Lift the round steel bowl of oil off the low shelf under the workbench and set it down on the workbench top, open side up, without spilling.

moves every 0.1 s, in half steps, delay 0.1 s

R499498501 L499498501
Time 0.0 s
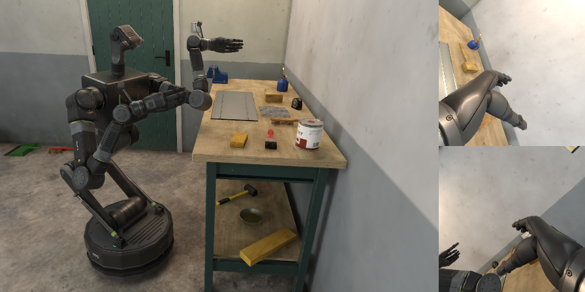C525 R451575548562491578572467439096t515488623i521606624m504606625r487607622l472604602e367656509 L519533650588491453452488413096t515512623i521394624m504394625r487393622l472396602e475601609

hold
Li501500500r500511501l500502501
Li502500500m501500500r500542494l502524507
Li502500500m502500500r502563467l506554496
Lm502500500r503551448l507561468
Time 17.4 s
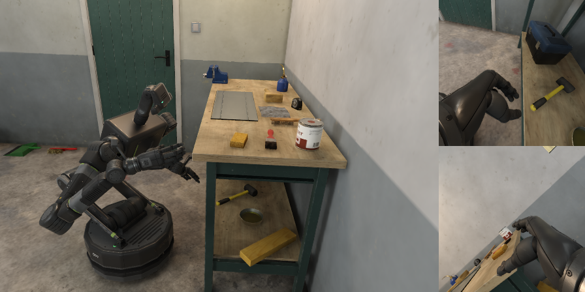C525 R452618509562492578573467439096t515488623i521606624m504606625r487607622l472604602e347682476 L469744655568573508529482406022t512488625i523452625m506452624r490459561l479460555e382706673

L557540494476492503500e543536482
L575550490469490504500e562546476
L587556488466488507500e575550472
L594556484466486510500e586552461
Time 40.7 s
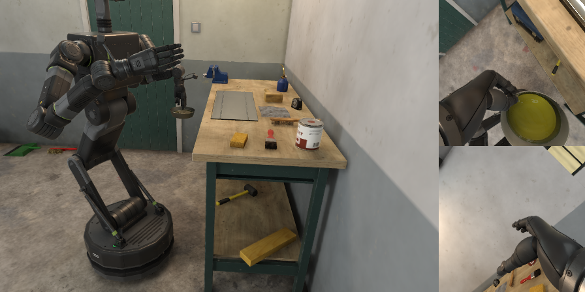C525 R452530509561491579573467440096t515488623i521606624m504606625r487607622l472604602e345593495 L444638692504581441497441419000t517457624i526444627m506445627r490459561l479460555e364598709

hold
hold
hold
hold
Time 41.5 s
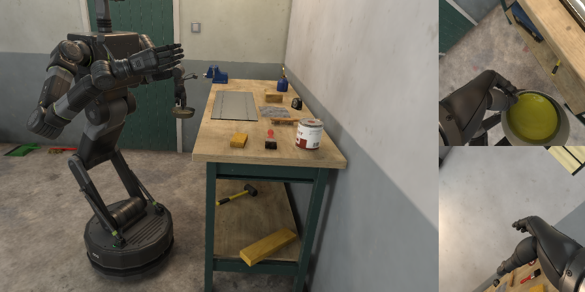C525 R452530509561491579573467440096t515488623i521606624m504606625r487607622l472604602e345593495 L444638692504581441497441419000t517457624i526444627m506445627r490459561l479460555e364598709

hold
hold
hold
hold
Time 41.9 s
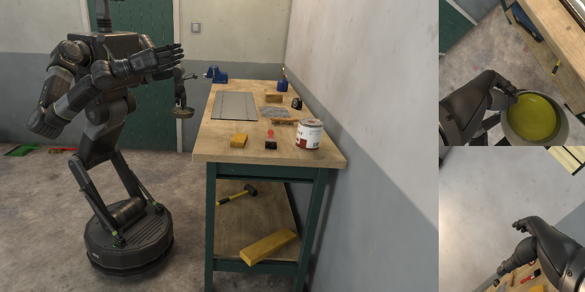C525 R452530509561491579573467440096t515488623i521606624m504606625r487607622l472604602e345593495 L444638692504581441497441419000t517457624i526444627m506445627r490459561l479460555e364598709

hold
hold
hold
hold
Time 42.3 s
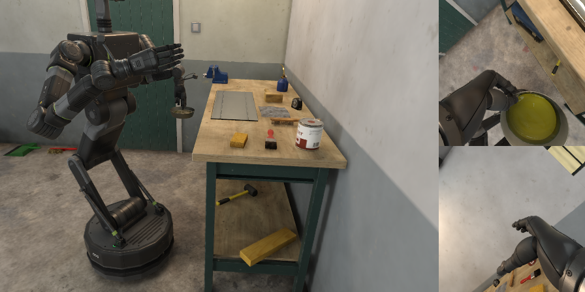C525 R452530509561491579573467440096t515488623i521606624m504606625r487607622l472604602e345593495 L444638692504581441497441419000t517457624i526444627m506445627r490459561l479460555e364598709

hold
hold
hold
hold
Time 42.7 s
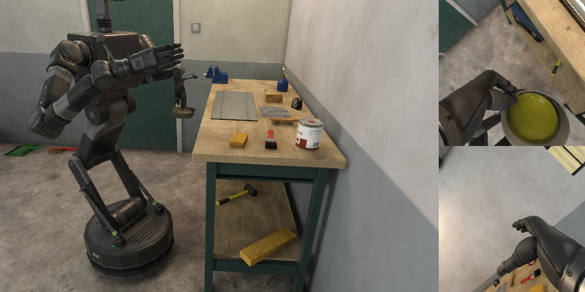C525 R452530509561491579573467440096t515488623i521606624m504606625r487607622l472604602e345593495 L444638692504581441497441419000t517457624i526444627m506445627r490459561l479460555e364598709

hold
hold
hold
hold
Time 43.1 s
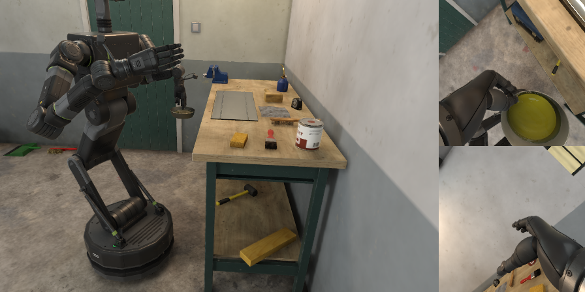C525 R452530509561491579573467440096t515488623i521606624m504606625r487607622l472604602e345593495 L444638692504581441497441419000t517457624i526444627m506445627r490459561l479460555e364598709

L504496499499502501500
L506494497499506501500
L510490496499510499500
L513486496499512499500
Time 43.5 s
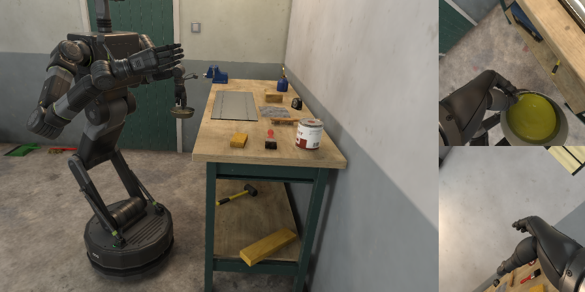C525 R452530509561491579573467440096t515488623i521606624m504606625r487607622l472604602e345593495 L444638692503581441496441419000t517457624i526444627m506445627r490459561l479460555e365598710

L517480495500516500500
L520478492501520499500
L526474490500524497500
L529472487500526497500
